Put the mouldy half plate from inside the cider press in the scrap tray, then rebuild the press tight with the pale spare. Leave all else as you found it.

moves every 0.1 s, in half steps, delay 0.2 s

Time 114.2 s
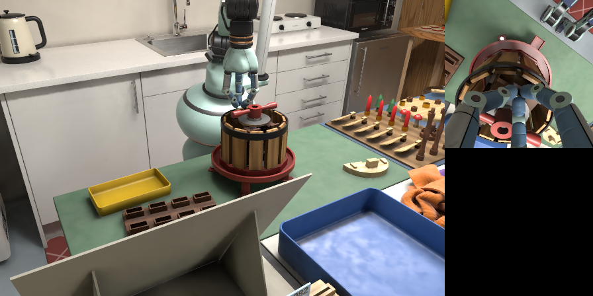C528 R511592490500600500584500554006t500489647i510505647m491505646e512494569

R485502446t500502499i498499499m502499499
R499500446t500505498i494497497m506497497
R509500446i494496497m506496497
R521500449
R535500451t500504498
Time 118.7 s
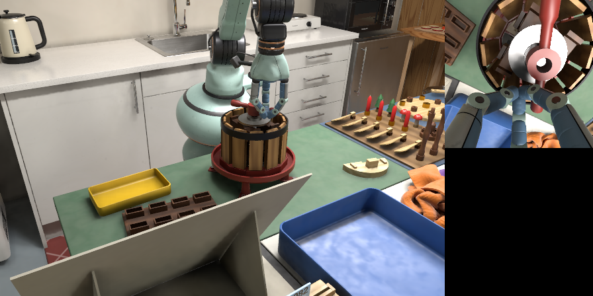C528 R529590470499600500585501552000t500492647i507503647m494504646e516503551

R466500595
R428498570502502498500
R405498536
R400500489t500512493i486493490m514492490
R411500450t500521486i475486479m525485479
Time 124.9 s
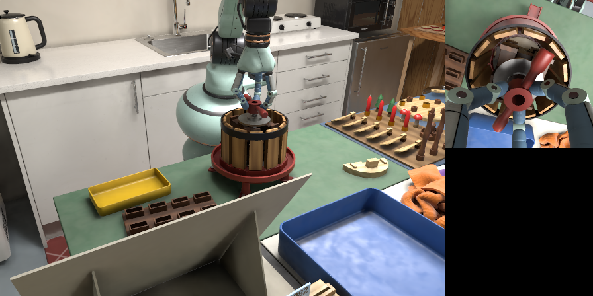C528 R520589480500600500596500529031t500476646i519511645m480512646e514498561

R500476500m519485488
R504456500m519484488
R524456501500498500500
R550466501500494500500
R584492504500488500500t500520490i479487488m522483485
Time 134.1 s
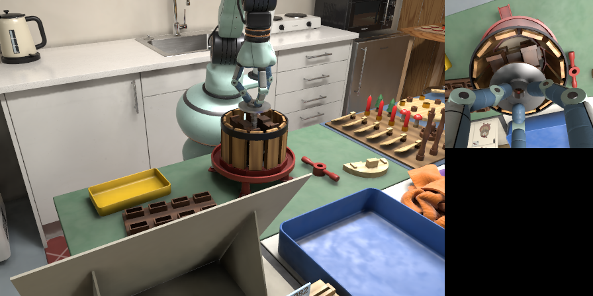C528 R520584480500600500597500474025t500481644i518510645m481510645e514497563

R576518582500550500500
R574546582500550500500
R568566576500548500500
R562580568500544500500
R556592559500536498500
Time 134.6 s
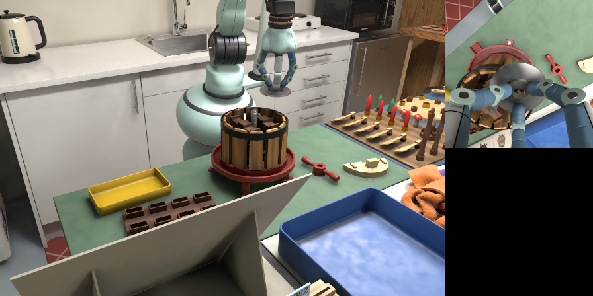C528 R537583498500600500579500439025t500481644i518510645m482510645e515492577

R545604549500530498500
R535610539502524498500
R525614529502518498500
R517618520500512500500
R510606512500506500500
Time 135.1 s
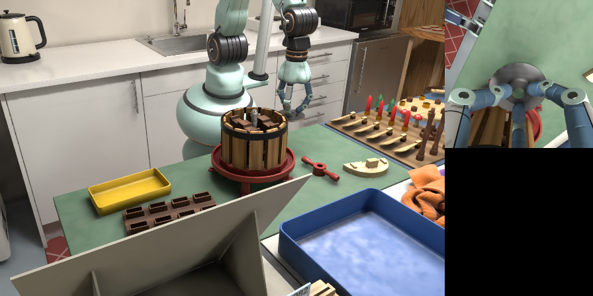C528 R551610513500600500555500417025t500481644i518510645m482511645e519494573

R504582504
R500558500
R498538500
R498522502
hold
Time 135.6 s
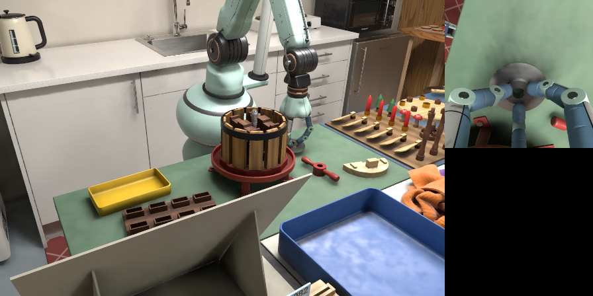C528 R554635516499600500550501414025t500481644i518510645m482511645e529502559

hold
R500502500
R500498500500500500500
hold
hold
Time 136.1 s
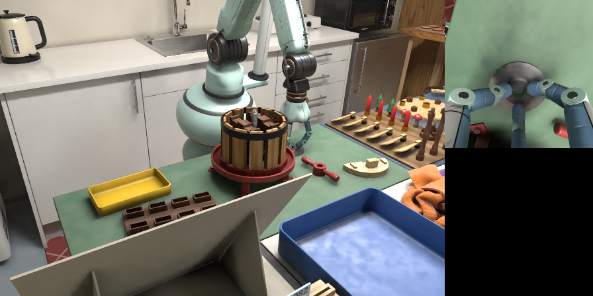C528 R554638516500600500550500414025t500481644i519510645m482510644e530503557

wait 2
R500502500t500516492i476487485m524486485
Rt500491503i498500500m501499500
R500504500t500462506i531519505m469518505
Rt500449503i545527502m456526502
Rt500444501i545527500m455527500
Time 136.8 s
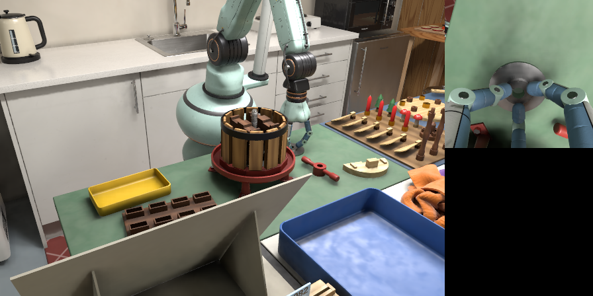C528 R554638516500600499550500414025t500481644i519509645m482510645e530503558

Rt500472496i529517496m474515496
Rt500491497i510506497m490506497
Rt500500499i502501499m498501499
Rt500502500
hold
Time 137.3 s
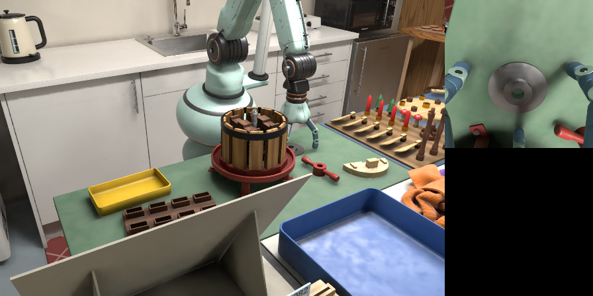C528 R554638516500600500550500414133t500425646i564537646m436537646e530503557

hold
hold
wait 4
R500488500
R500468500
R500444500
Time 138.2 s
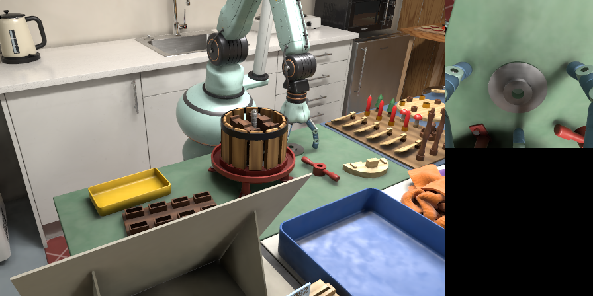C528 R554638516500600500550500414132t500426646i564537646m436537646e530503557

R500422500
R498404498
R496392494502496500500i499500500
R490388490502490500500
R482386482500484500500
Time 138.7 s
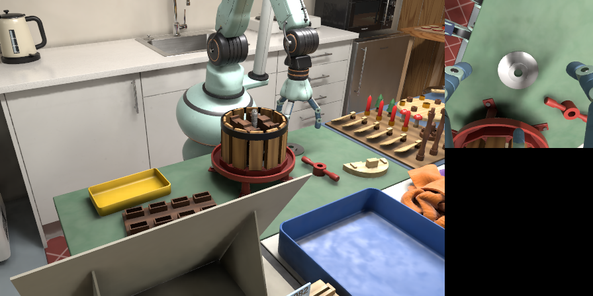C528 R553618516500600499551500414132t500426646i564537646m436537646e523496568

R473388471500474500500
R461398461500460500500
R445414447500446500500
R432436432500434500500
R422458422498424500500
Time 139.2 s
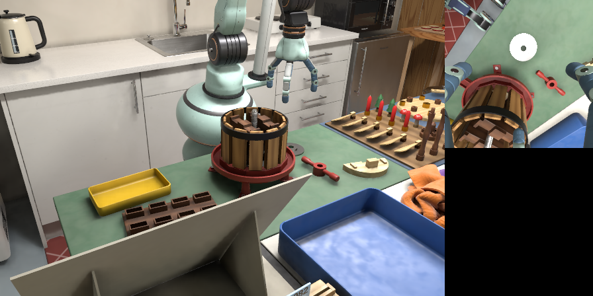C528 R546588509501600499572499430131t500426646i563537646m436537646e514491582

R416486418498418498500
R414508418500416498500
R414524416500416500500
R418534422498420500500
R428538432498430498500
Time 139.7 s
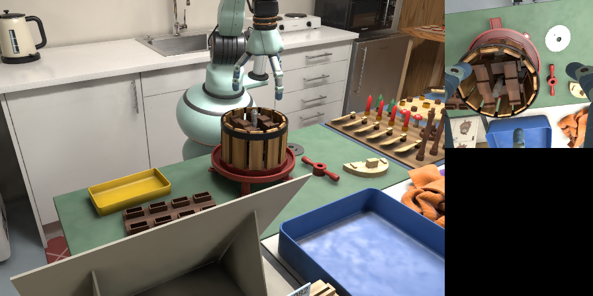C528 R524582488504600501600496497131t500426646i563537646m436537646e514493572

R443536447500444500500
R461530461500462500500
R477520477498478500500
hold
R498502498
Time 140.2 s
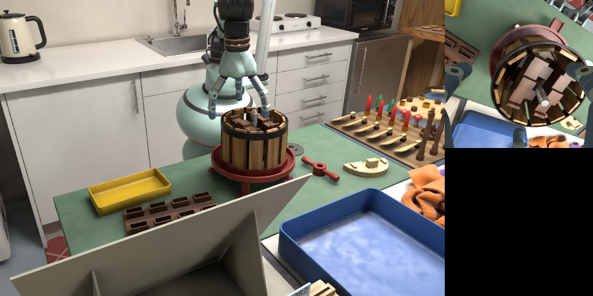C528 R509590473504600503588495548131t500426646i563537646m436537646e510501554

hold
hold
R500516500
R500532502
R500542500
R500546500
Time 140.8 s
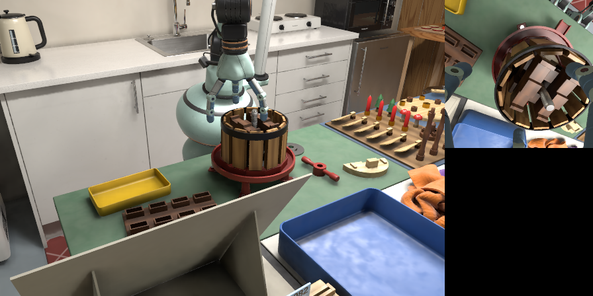C528 R508592473504600502587496549131t500426646i563537646m436537646e510501553

R498540498
R494528498
R494516498
hold
hold
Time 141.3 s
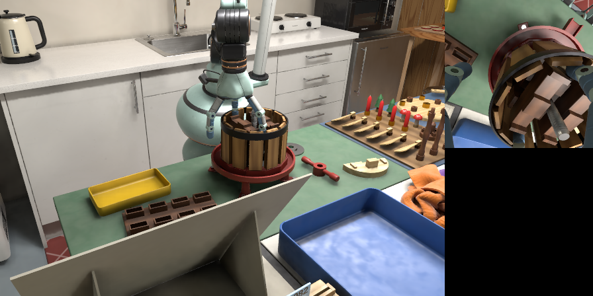C528 R508602472504600502587496549131t500426646i563537646m436537646e510504549

hold
Ri490494502m510494502
hold
Ri490494502m510494502
Ri490495502m511496502
R500500500
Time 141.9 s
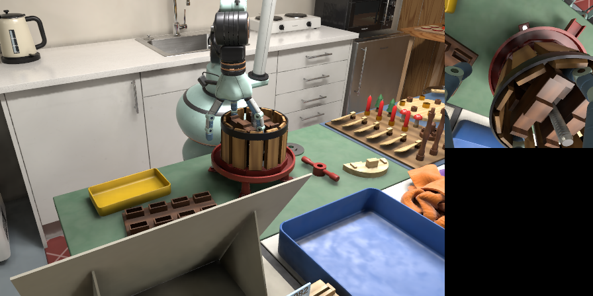C528 R507603472504600502587496549125t500427646i560534647m439534647e510504549

hold
Ri490497501
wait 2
R500474500
R500446500
R498426500
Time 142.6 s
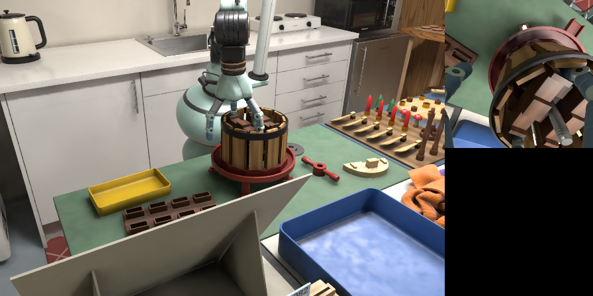C528 R508602472504600502587496549123t500427646i560532647m440532647e510504549

R492418502500504500500
R460430507502522500500
R426454512502544500500
R400494515500558500500
R391534519500564500500
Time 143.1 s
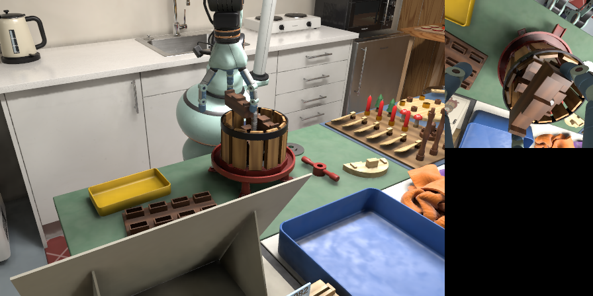C528 R502583473504600502592496539123t500427646i560531647m440532648e509500555

R402568517500558500500
R416594514500550502500
R436610510500538502500
R454618509500528502500
R470620507500518502500
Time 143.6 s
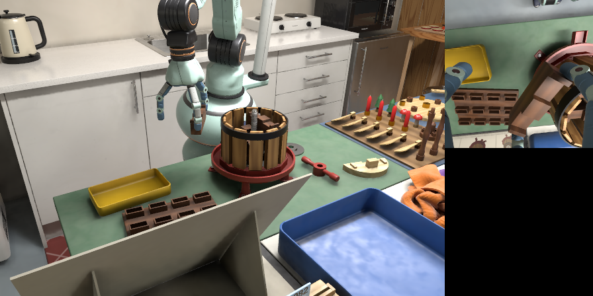C528 R476599477505600499599495487123t500427646i560531647m440532648e501501553

R480620505500512500500
R490600502
R498576502
R500554500
R500534500
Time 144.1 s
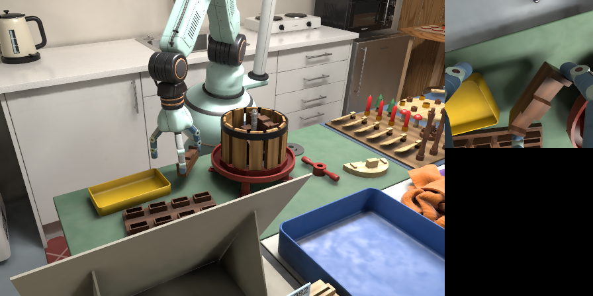C528 R469629478505600499597495474123t500427646i560531647m440532648e494510540

R502516500
hold
hold
hold
Ri493499501m508499501
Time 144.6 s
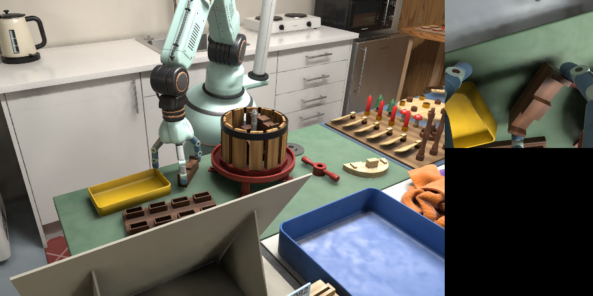C528 R469636479504600499597495474123t500427646i560531647m440532648e493514537

Ri498500500m503500500
Rt500499500i501501500m499501500
R500496500t500497500i502501500m498501500
R500476500
R500448500
R502416500500504500500i501501500m500501500
R506392500500510500500t500502500i501503500m499502500
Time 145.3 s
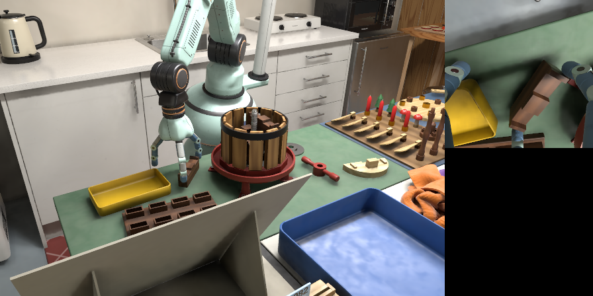C528 R469634479505600499597495474128t500424646i562532647m438533647e493513538

R516380502500518500500m499503499
R528380503502530500500t500502500i501503499
R546386505502548500500t500501500m499502499
R560394506500564500500
R576414508500580500500
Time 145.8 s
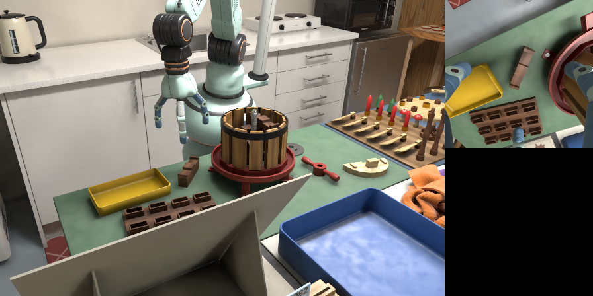C528 R474602479504600498590496457130t500426646i563536647m437535647e499502551

R588436510500594500500
R590460510500598500500
R590478510500598498500
R592492510500600498500
R592504510500600498500
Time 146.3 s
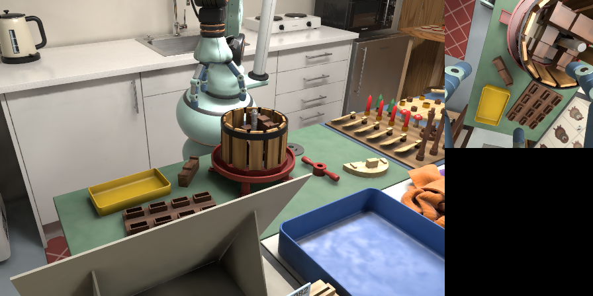C528 R496583482500600495530495405131t500426646i564536646m437536646e508495565

R592512510500598500500
R590520510500598500500
R584526510500592498500
R574526510500582498500
R556522507500562498500
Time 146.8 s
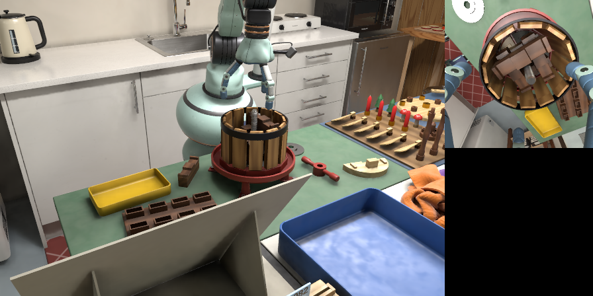C528 R521586485496600497441495419131t500426646i564536646m437536646e514495568

R538516503498542498500
R516508500498520500500
R504502502500506500500
hold
hold
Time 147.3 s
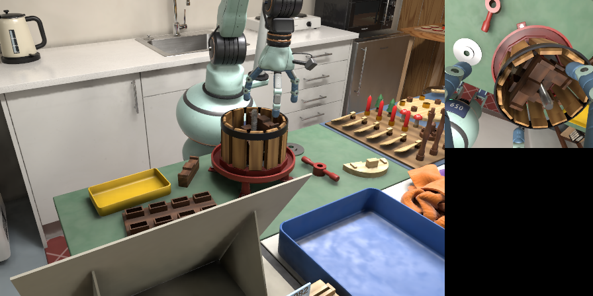C528 R532590486495600498413495450131t500426646i564536646m437536646e517496566

R498516500
R498532498
R498542498
R500546500
R504540502
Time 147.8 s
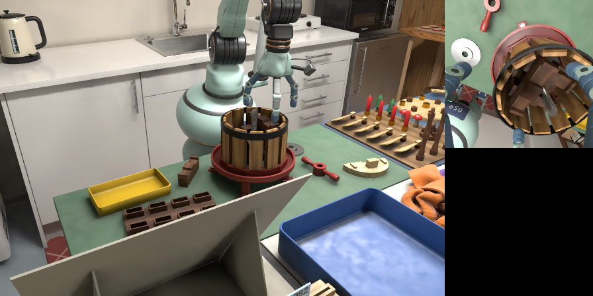C528 R532595486496600498413495450131t500426646i564536646m437536646e517496565

R506528504
R504514504
hold
R500500500
hold
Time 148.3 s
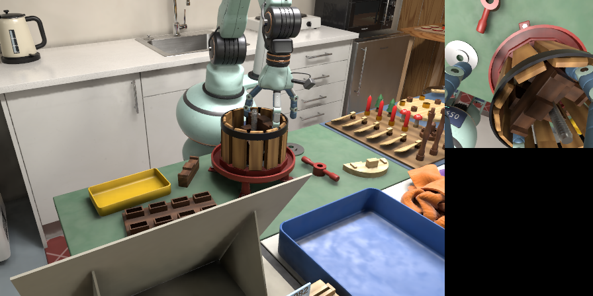C528 R533603487496600498413495450131t500426646i564536646m437536646e518498562

Ri495497501m505497501
Ri490495502m510495502
Ri490495502m510495502
Ri490495502m510495502
Ri489496502m511496502
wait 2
Rm510498501
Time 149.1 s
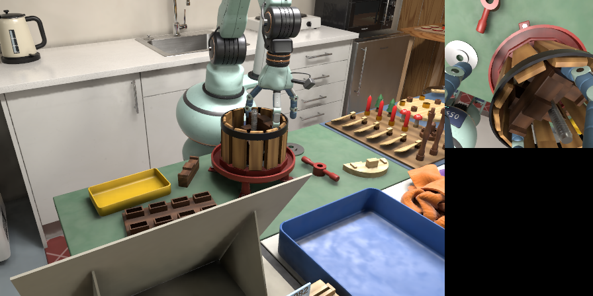C528 R533603487496600498413495450124t500426646i560533647m440532647e518498562

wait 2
R500478500
R500452500
R500432500
R504422496500504500500
R523426479500516500500
R545442457500530500500
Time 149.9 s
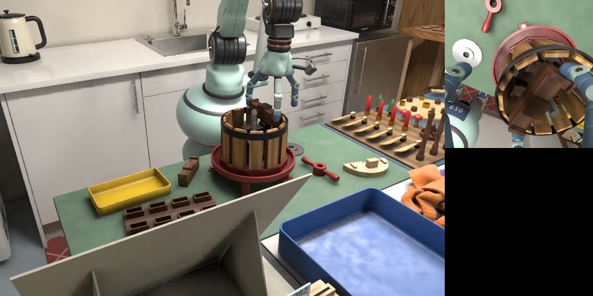C528 R533592487496600498413495451124t500426646i560532648m440532647e517496565

R566474436500546500500
R578504424500556500500
R580538424500556500500
R574562432500550500500
R562584442498544500500
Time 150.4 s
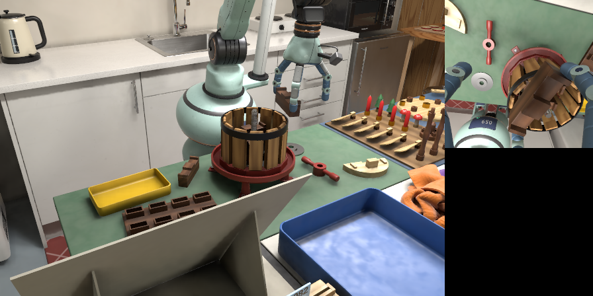C528 R548583472495600500401495486124t500426646i560532648m440532647e522502555

R549598453498536500500
R537608465498526498500
R527614475498518498500
R516616484498512500500
R510612490498508500500
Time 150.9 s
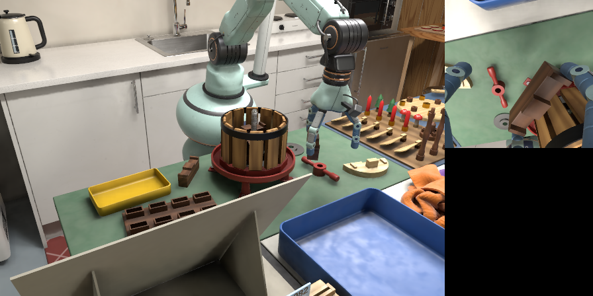C528 R563608459495600502402495521124t500426646i560532648m440532647e533521536

R504592496
R500568500
R498546502
R500530502
R500514500
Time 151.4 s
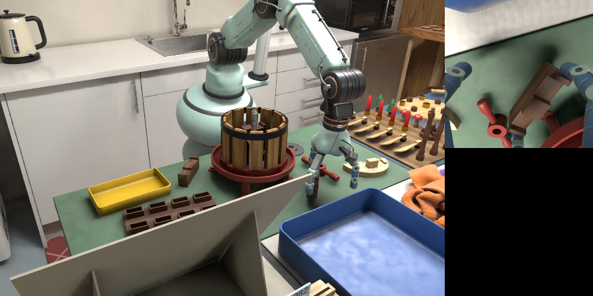C528 R564633457495600502404495526124t500426646i560532648m440532647e537532528

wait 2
Ri492498501m508499501
Ri497499500m503500500
Rt500499500i501501500m499501500
R500498500t500497500i502502500m498501500
R500480500
R498454500
R494422502500502500500
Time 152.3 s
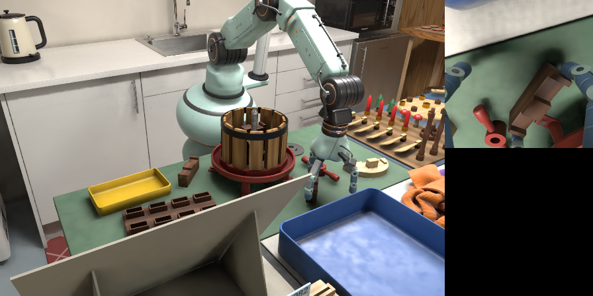C528 R564636457495600501404495526127t500425646i561532647m438533647e537534527

R488400504500508500500t500502500i501501500m499502500
R474392507500516500500i501502500
R458392511500526500500t500503500i501503499m499503499
R442400515502536500500
R429408520502542500500m499501500
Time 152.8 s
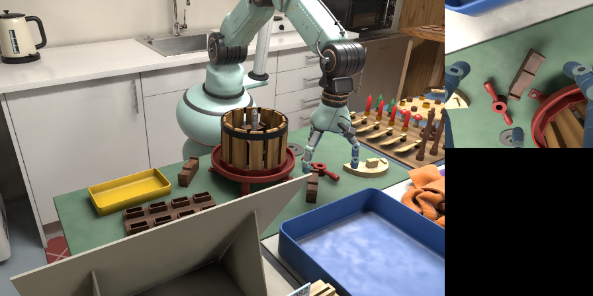C528 R561614458496600501405496532130t500425646i563534647m437535647e533524533

R417422524500550500500
R407436526500556502500
R407456526502554502500
R417478522502550500500
R442502516502536500500
